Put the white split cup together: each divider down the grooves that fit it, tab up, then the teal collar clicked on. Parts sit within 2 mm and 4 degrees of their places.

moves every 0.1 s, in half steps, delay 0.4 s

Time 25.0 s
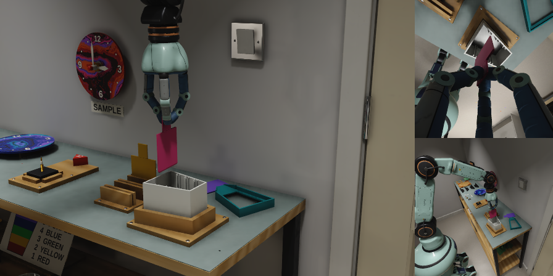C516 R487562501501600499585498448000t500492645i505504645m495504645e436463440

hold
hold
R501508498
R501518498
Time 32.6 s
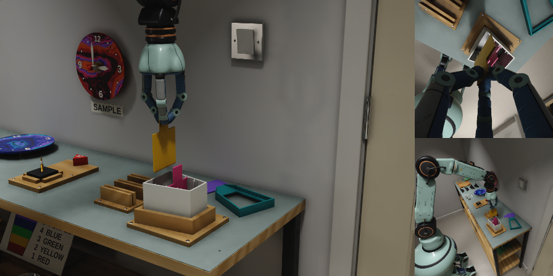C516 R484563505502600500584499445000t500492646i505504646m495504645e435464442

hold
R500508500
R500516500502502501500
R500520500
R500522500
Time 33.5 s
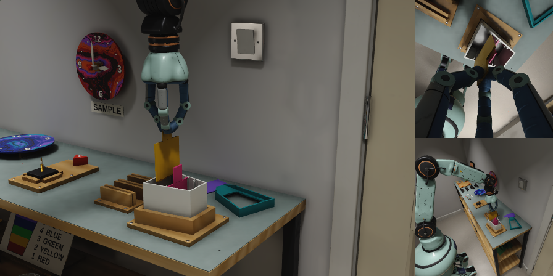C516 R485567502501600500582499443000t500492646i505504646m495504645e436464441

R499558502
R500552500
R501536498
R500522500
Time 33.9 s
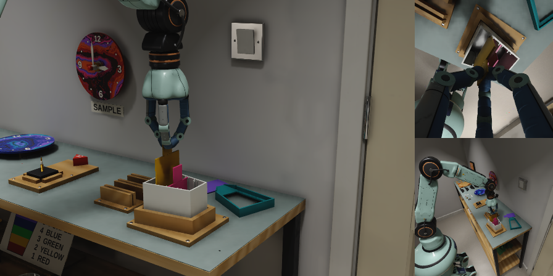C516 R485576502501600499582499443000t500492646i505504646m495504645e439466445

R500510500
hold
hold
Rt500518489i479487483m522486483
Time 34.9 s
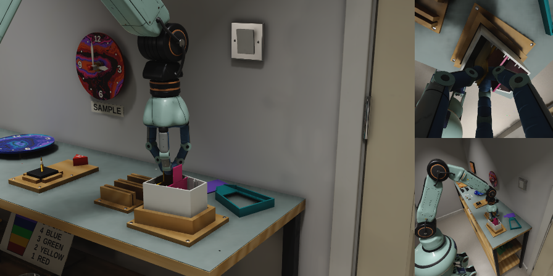C516 R485588502501600500582499443000t500491646i505505646m494505646e442470449

R500446500t500494500m491504500
R500456500
R500472500
R500486500
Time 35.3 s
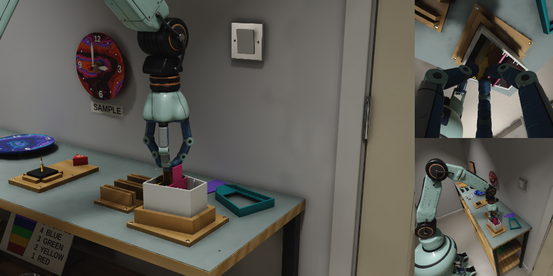C516 R485584502501600500582499443019t500480646i513509646m486509646e441468448

hold
hold
hold
Rt500497501i503501501m497502501
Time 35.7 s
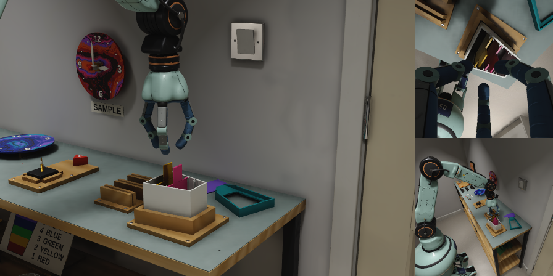C516 R485575502501600500582499443035t500474646i522513646m478513646e438466444

Rt500484505i515508505m486508505
Rt500465505i532518505m469518505
Rt500456501i541524500m459524500
Rt500463496i535520495m465520495
Rt500477495m479512495
hold
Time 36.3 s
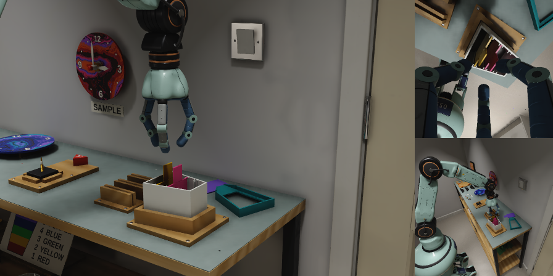C516 R485574502501600500582499443045t500469648i526515648m474515648e438466444

hold
hold
hold
R502500511500488500500t500513500i489494500m510494500
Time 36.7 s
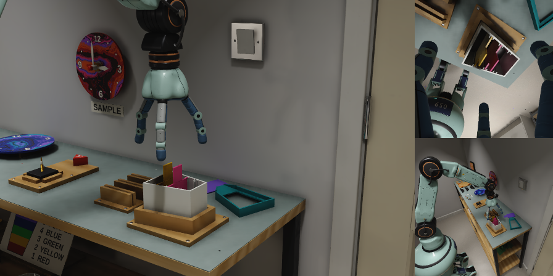C516 R485574502501600500582499443140t500422648i568539648m432539648e438466444

R505500524500472500500t500512500
R509500539500452500500t500510499i490495499m509495499
R510500547500432500500t500506499i491495499m508495499
R511500550500420500500t500506500i490494500m509495500
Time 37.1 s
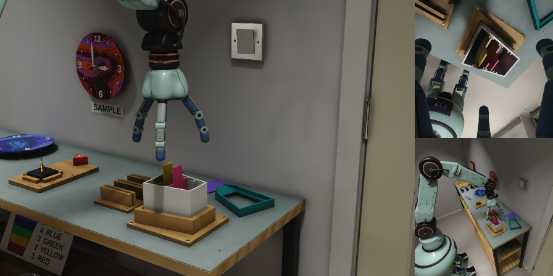C516 R485574502501600500582499443142t500418647i571541647m429541647e438466444

R510502547500414500500t500506500i489494500m510494500
R509502546500410500500t500506500i489494500m510494500
R508504543502410501500t500507500i489494500m510494500
R509506541502410501500t500508500i489494499m510494500
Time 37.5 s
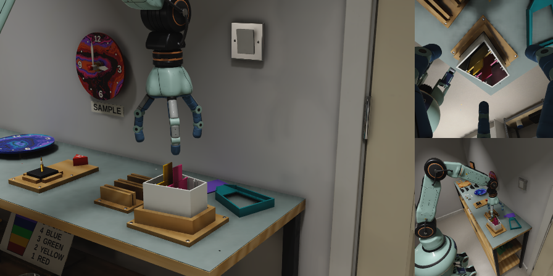C516 R487574509501600500597499475119t500432647i557533646m441534647e440469449

R507508537500412500500t500508500i490494495m510494498
R507510537500410500500t500509500i490494491m510494494
R507514537500408500500t500509500i489493488m511494490
R507516535500410500500t500510498i495497493m511494488
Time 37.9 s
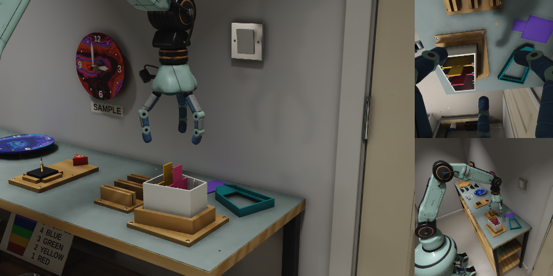C516 R489575520501600501591499541094t500440647i544526646m453527647e443474455

R507520532500410500500t500512492i497498495m504498494
R506524529500412500500t500512489i498499498m503499496
R506528529500410500500t500512488m502499498
R506534526500408500500t500512496i493496496m508496495
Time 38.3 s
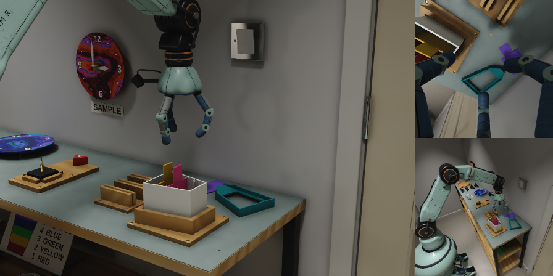C516 R491577528500600501545499589066t500451647i530518638m467519641e446479461

R505538524500410500500t500498502i499500499m501499499
R503542520501414498500t500498499i501500500
R503544517501418498500t500499497
R502542511500432500500t500506497i492495497m508496497
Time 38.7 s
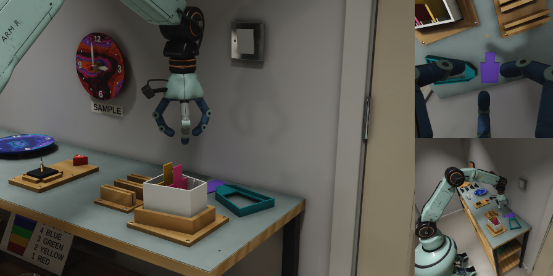C516 R492582535500600500479500598048t500466636i527515633m473516633e449486467

R503538507500446500500t500513495i482490490m518490490
R502534504501464498500t500499499i500500501m500500501
R502532504500478500500t500496501i508505504m492504504
R500528503500490500500t500494502
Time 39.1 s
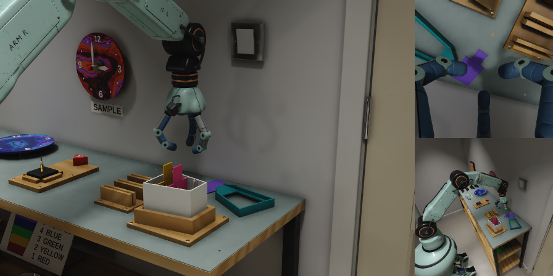C516 R493591539500600500424500565044t500468634i525514632m475515632e451492472

R500526503
R499526502
R500524503m499501500
R502522501
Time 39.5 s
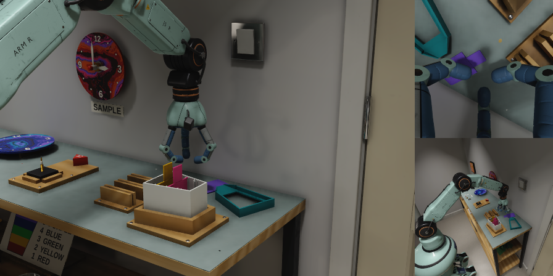C516 R493599540500600500408500539033t500472632i520511631m480511631e452497474

R500522500
R500520500
R500516500
hold
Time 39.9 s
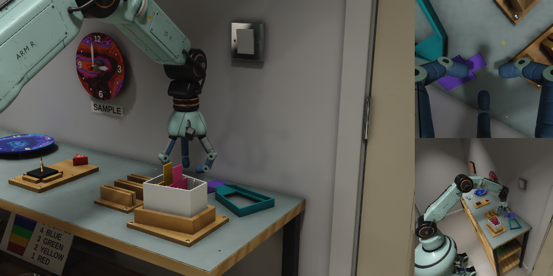C516 R493605541500600500408500538043t500470633i526515633m474515633e453500476

hold
R500500500
hold
R500502500
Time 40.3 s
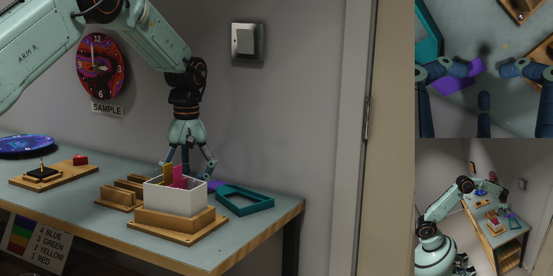C516 R493609541500600500408500538044t500470633i526515633m474515633e454502477

R500512497
R500524497
R500530497500502500500
R500532500
R500530500
R500526500
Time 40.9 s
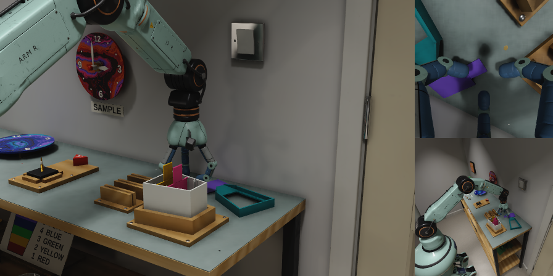C516 R493610541500600500408500538044t500470633i526515633m474515633e454502477

R500514500
hold
hold
Rt500506500i496498500m504498500
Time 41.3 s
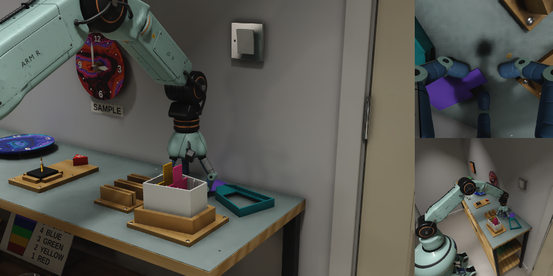C516 R493617540500600500408500539044t500470633i526515633m474515633e455506479

hold
Ri496498500m504498500
Rt500503500i496498500m504498500
Ri496498500m504498500
Rt500502500i496498500m504498500
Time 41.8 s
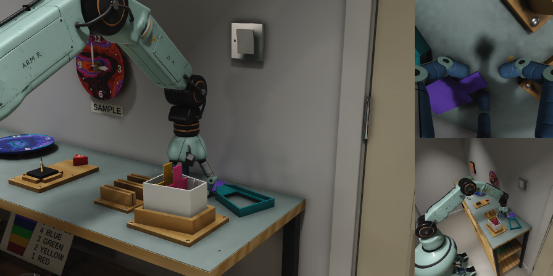C516 R493619540500600500408500539042t500471633i525515632m475515632e455507479

Rt500498500i496498500m499500500
Ri496498500
Ri496497500
Ri496497501
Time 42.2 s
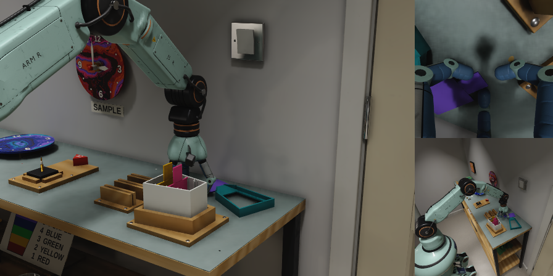C516 R493619540500600500408500539031t500477633i520512632m479513632e455507479

Ri496498501
Ri496498501
Ri496498500
Ri496497500
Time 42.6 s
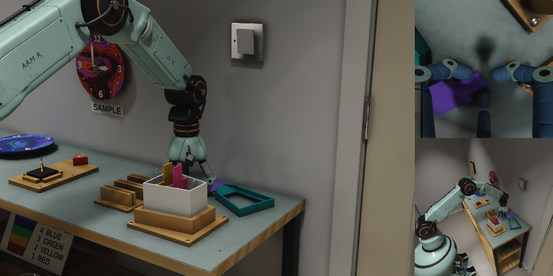C516 R493619540500600500408500539029t500475632i516509632m479512632e455507479

Ri496497500
Ri496498500
Ri496498500
Ri496498500
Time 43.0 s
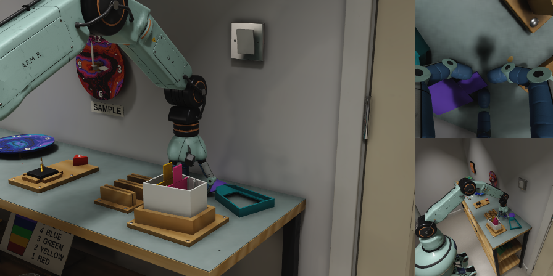C516 R493619540500600500408500539026t500475632i511507632m479512632e455507479

Rt500503500i499499499m501499500
Rt500506499i497498497m505497498
hold
hold
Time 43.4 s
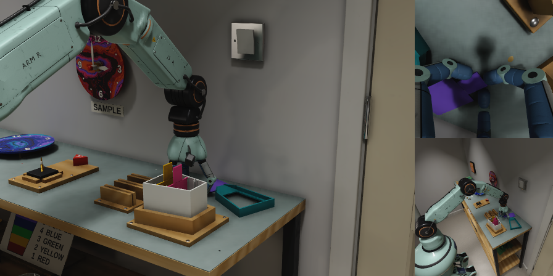C516 R493619540500600500408500539022t500475632i507504632m479512632e455507479

Rm505496498
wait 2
R498494499
R498488499
R500482500i498499499m504496497
R500480500t500503498i499500500m503496498
R500478500i500501501
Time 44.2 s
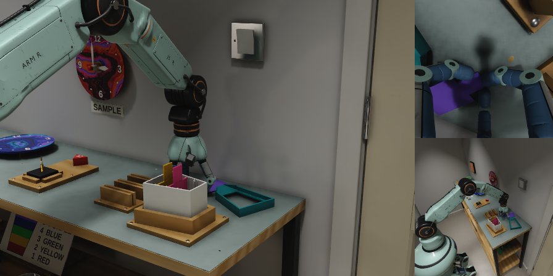C516 R493619540500600500408500539018t500477633i504502631m480513632e455507479

R500478500
R500474500i500499500
R500468500
R500464500
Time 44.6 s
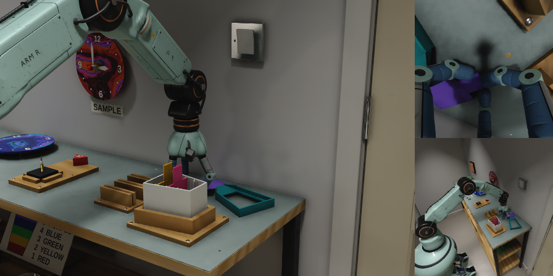C516 R493615540500600500408500539018t500477633i503502630m480513632e454505478

R500462500
R500458500m503495498
R500456500t500504498i499500499
R500456500
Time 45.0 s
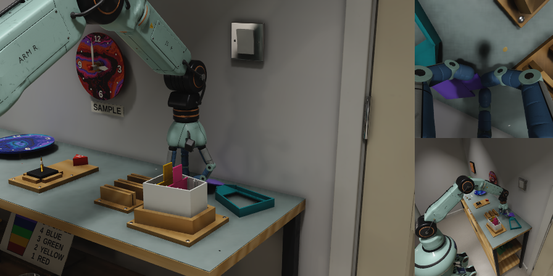C516 R493609540500600500408500539018t500477633i504502631m480513632e454501477

R500460500
R500466500
R502476501
R500488500
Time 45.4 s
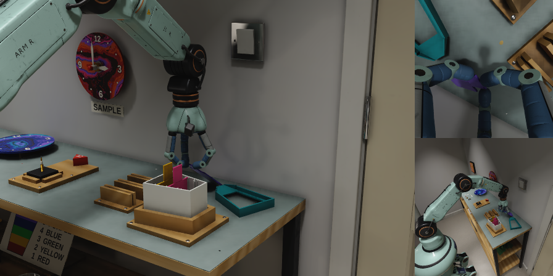C516 R493600540500600500408500539018t500477633i503502631m480513633e452497474

R500496500
hold
Rm504494497
R500498500
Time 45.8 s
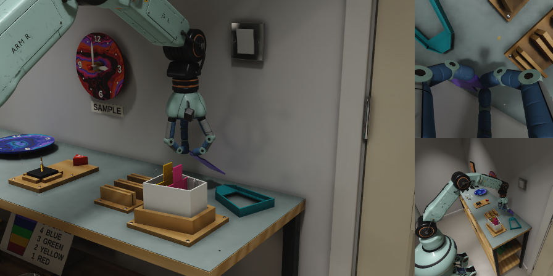C516 R493593540500600500408500539017t500478633i503502630m480513633e451494473

R499490504503504500500
R496482509508508499500
R488478516511516498500
R479478522516524499500
R474482526517528500500
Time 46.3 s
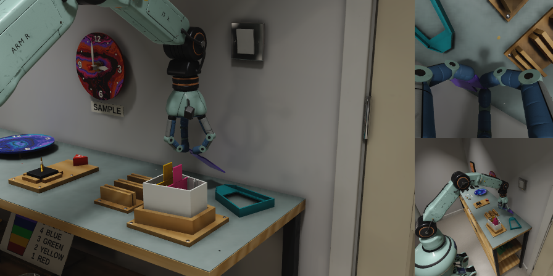C516 R493592540500600500408500539017t500477633i503502630m480513633e451494473

R472486524518532503500
R471488523519534504500
R472490522518536506500
R472488522518536506500
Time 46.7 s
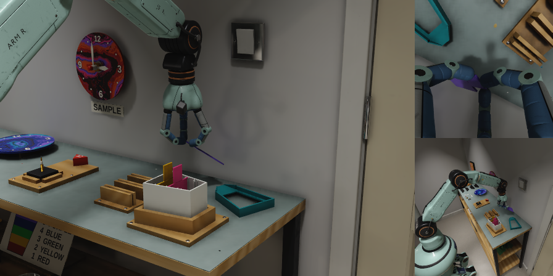C516 R491588544502600508413497550017t500477633i503502630m480513633e449490470

R472490519517534507500
R473490517517534510500
R475492514517536510500
R476492512516534509500
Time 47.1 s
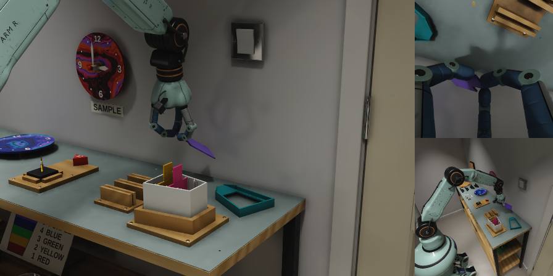C516 R485585550503598521429487569017t500477633i503502630m480513633e445485468

R475492511516534509500
R476492510516534512500
R477492508516534512500
R478492506516534512500
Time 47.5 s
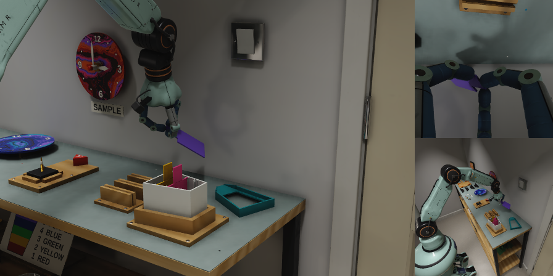C516 R479583554504594533451473583017t500477633i503502630m480513633e442481465

R479492505515534513500
R480494503515534513500
R482492501515534513500
R483492500515534513500
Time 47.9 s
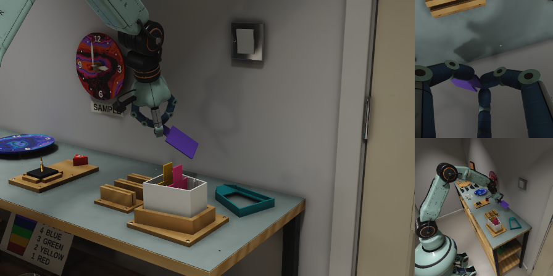C516 R474581556506590542476460589017t500477633i503502630m480513633e438477463

R484492498515534513500
R485494497515532516500
R486494495515532516500
R486494492514534515500
